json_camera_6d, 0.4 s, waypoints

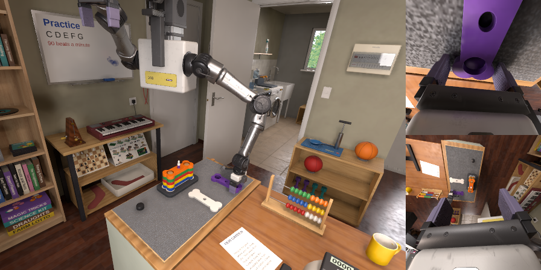R -317 -348 637, -6 92 39, -92 -20 33, 94. L 199 306 1202, -6 92 38, 64 -26 72, 87. Base. Camera 763, 6 -92 -39
{"right": {"position": [-0.317, -0.348, 0.637], "rotation": [-0.378, 0.340, -0.861, -0.924, -0.196, 0.329], "gripper": 0.094}, "left": {"position": [0.199, 0.306, 1.202], "rotation": [-0.763, -0.288, 0.578, 0.643, -0.259, 0.720], "gripper": 0.087}, "base": [0.000, 0.000, 0.000]}

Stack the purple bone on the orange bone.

{"right": {"position": [-0.317, -0.349, 0.637], "rotation": [-0.378, 0.340, -0.861, -0.924, -0.196, 0.329], "gripper": 0.094}, "left": {"position": [0.199, 0.308, 1.202], "rotation": [-0.763, -0.288, 0.578, 0.644, -0.260, 0.720], "gripper": 0.064}, "base": [0.000, 0.000, 0.000]}
